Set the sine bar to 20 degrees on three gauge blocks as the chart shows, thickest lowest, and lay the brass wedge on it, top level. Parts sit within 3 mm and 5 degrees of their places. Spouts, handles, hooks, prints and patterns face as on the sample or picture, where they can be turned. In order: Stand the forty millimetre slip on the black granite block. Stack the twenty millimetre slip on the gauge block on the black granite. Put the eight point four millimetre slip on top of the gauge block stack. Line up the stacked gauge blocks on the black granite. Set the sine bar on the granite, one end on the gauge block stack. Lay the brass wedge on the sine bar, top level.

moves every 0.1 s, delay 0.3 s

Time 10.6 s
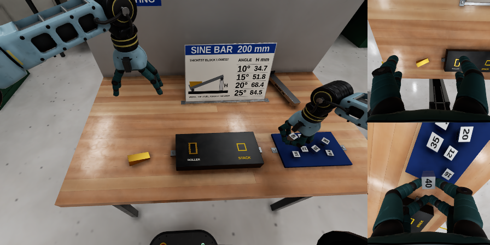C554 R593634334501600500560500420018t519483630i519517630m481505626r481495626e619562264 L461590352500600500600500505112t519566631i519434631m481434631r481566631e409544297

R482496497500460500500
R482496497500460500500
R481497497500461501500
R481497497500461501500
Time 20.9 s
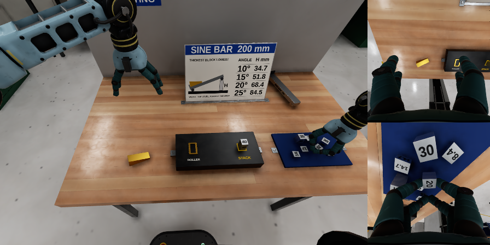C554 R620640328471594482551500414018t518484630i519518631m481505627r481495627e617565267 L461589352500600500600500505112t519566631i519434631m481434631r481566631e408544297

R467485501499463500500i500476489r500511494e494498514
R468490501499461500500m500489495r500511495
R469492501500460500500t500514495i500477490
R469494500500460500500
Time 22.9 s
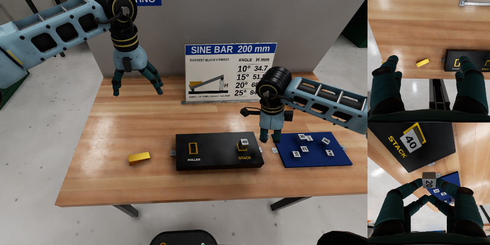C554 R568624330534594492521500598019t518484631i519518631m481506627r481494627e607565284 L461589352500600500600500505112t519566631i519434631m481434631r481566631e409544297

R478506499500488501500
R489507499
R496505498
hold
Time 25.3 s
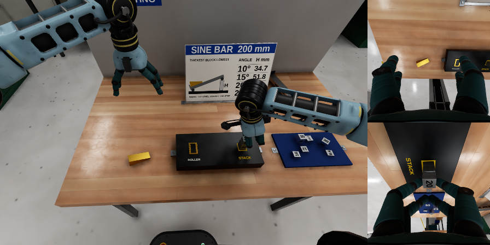C554 R557629331532595502497499600022t518482631i519520631m481507628r481493628e603567289 L461589352500600500600500505112t519566631i519434631m481434631r481566631e409544297

Ri500501500r500488502
Rm500507501r500492501
Rm500504501r500496501
R500498499
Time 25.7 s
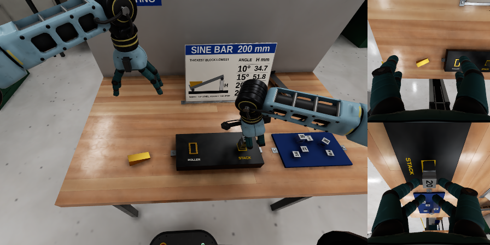C554 R557629331532595502497499600037t518474631i519527631m481521630r481479630e603567288 L461589352500600500600500505112t519566631i519434631m481434631r481566631e409544297

R500493498r500499501
R502487498m500501500
R511482497500501500500r500499500
R523482497500504500500
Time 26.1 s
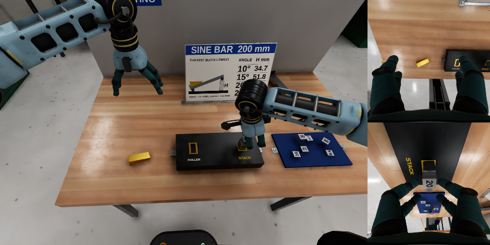C554 R557629331532595502497499600035t518474631i519526631m481525631r481475631e603566288 L461589352500600500600500505112t519566631i519434631m481434631r481566631e409544297

R538488496500513502500
R549496495500523504500
R555502494501531506500
R556504494502536507500
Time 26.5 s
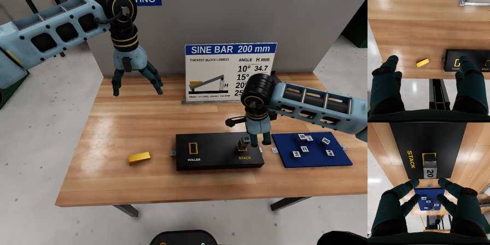C554 R562624330532595501500499600035t518474631i519525631m481525631r481474631e608563284 L461589352500600500600500505112t519566631i519434631m481434631r481566631e409544297

R555505494503538506500
R554505494504538506500
R554505494504538506500
R554505494505538505500
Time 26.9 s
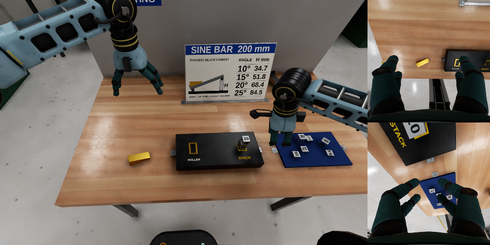C554 R584625328521597491543499590035t518474631i519525631m481525631r481474631e616561271 L461589352500600500600500505112t519566631i519434631m481434631r481566631e408544297

R554505494506538504500
R554505493506538504500
R554505493507538503500
R554505493507538502500
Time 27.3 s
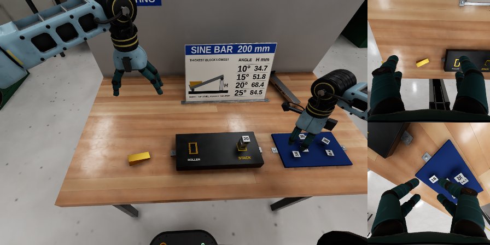C554 R603627327509599489580500560035t518474631i519525631m481525631r481474631e621557261 L461589352500600500600500505112t519566631i519434631m481434631r481566631e409544297

R554506493508537501500
R554509493507534500500
R547515494506525500500
R538521495504515499500
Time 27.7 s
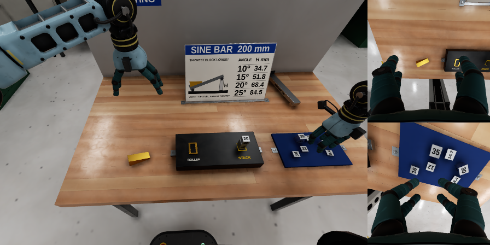C554 R621629325501600494598500522035t518474631i519525631m481525631r481474631e623555253 L461589352500600500600500505112t519566631i519434631m481434631r481566631e408544297

R523522497502507499500
R510519498
R501511498
hold
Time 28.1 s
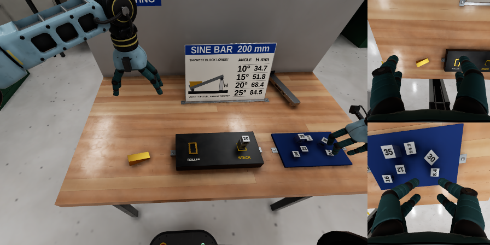C553 R637635324500600500600500492035t518474631i519525631m481525631r481474631e623555252 L461589352500600500600500505112t519566631i519434631m481434631r481566631e408544297

R498500499
hold
hold
hold
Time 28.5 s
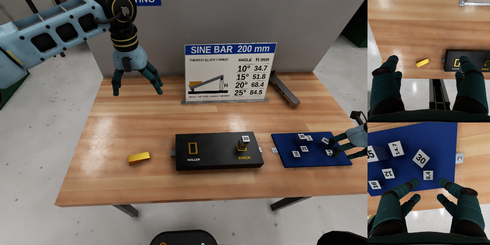C554 R639639323500600500600500491035t518474631i519525631m481525631r481474631e623556253 L461589352500600500600500505112t519566631i519434631m481434631r481566631e408544297

hold
R499503498
R499507498
R499513498
R499518498
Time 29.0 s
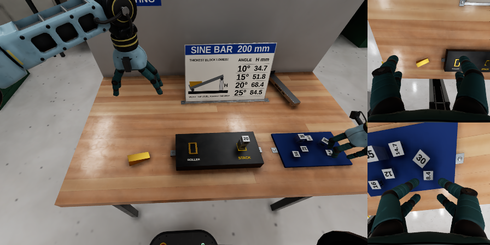C554 R639640323500600500600500492035t518474631i519525631m481525631r481474631e623556253 L461589352500600500600500505112t519566631i519434631m481434631r481566631e408544297

R500519498
R499517499500500500500
R499513499
R499509499500500500500
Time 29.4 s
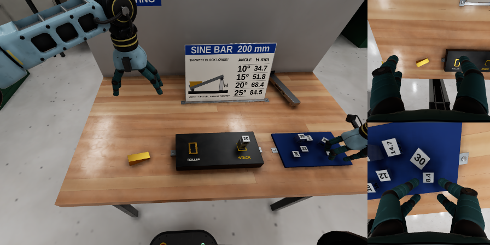C554 R639646323500600500600500492035t518474631i519525631m481525631r481474631e622558255 L461589352500600500600500505112t519566631i519434631m481434631r481566631e408544297

R499505499
hold
hold
hold
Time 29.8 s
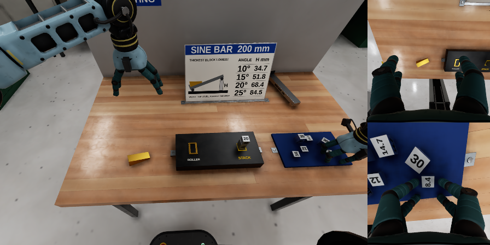C553 R639649323500600500600500492035t518475631i519525631m481525631r481474631e622559257 L461589352500600500600500505112t519566631i519434631m481434631r481566631e409544297

Rt500504500i500496500m500496500r500504500
hold
Rt500504500i500496500m500496500
Rt500504500i500496500m500496500r500504500
Rt500504500i500496500m500496500r500504500
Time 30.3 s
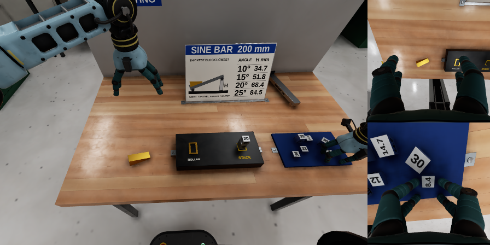C553 R639649324500600500600500492030t518477631i519523631m481523631r481477631e622560257 L461589352500600500600500505112t519566631i519434631m481434631r481566631e409544297

Rt500504500i500496500m500496500r500504500
Rt500504500i500496500m500496500r500504500
Rt500504500i500496500m500496500r500504500
Rt500499500i500501500m500496500r500504500
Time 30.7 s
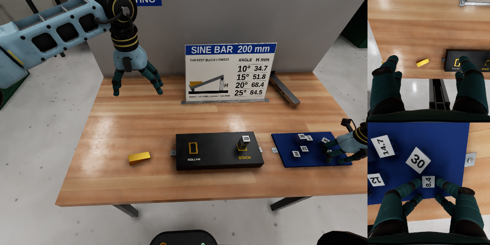C553 R639649324500600500600500492023t518481631i519520631m481520631r481480631e622560257 L461589352500600500600500505112t519566631i519434631m481434631r481566631e409544297

Rt500499500m500496500r500504500
Rm500496500r500504500
Rm500496500r500504500
Rm500496500r500504500
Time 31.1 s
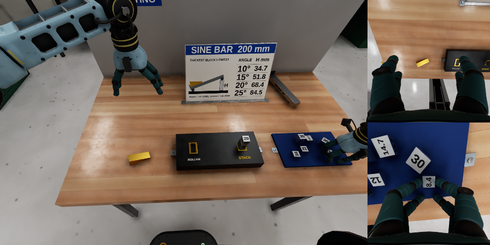C553 R639649324500600500600500492023t518481631i519520631m481516631r481485631e622560257 L461589352500600500600500505112t519566631i519434631m481434631r481566631e409544297

Rm500496500r500504500
Rm500496500r500504500
Rm500501500r500499500
Rt500503499i500495498m500496498r500504498
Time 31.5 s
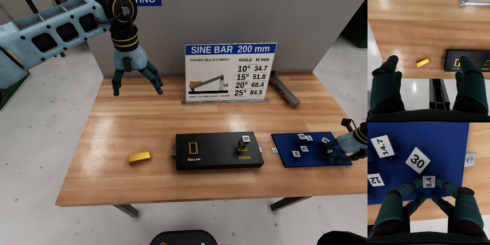C553 R639649324500600500600500492023t518481631i519520631m481512631r481488631e622560257 L461589352500600500600500505112t519566631i519434631m481434631r481566631e409544297

Rt500506498i500490497m500492496r500507496
Rr500507497
R500501498i500492498m500495498
hold
hold
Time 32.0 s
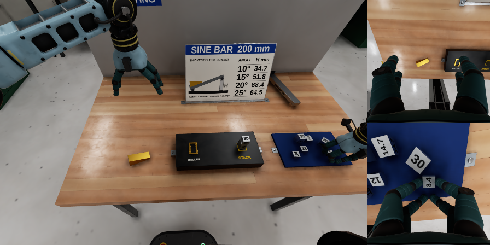C553 R639649324500600500600500492020t518482630i519518630m481507629r481493628e622560257 L461589352500600500600500505112t519566631i519434631m481434631r481566631e409544297

R500496498
R499489498
R495476500
R487464500500501500500
R472461501500506500500
R457465502500513500500
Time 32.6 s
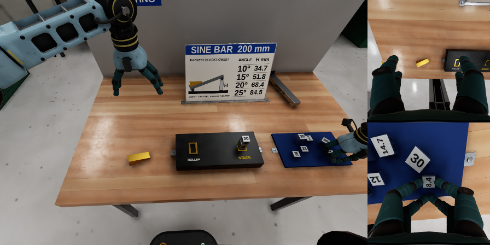C554 R639647323500600500600500492020t518482630i519518630m481506628r481493628e622558255 L461589352500600500600500505112t519566631i519434631m481434631r481566631e408544297

R445474504500521500500
R438482505500528500500
R435487505500533501500
R434488505500535501500
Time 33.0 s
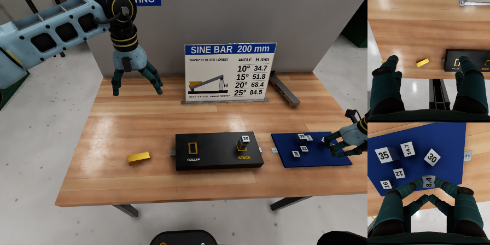C553 R628635324501600500598499482020t518483630i519518630m481506628r481493628e623554251 L461589352500600500600500505112t519566631i519434631m481434631r481566631e408544297

R434488504499535501500
R434488504500535500500
R434489504500535500500e494507527
R435489505500535500500
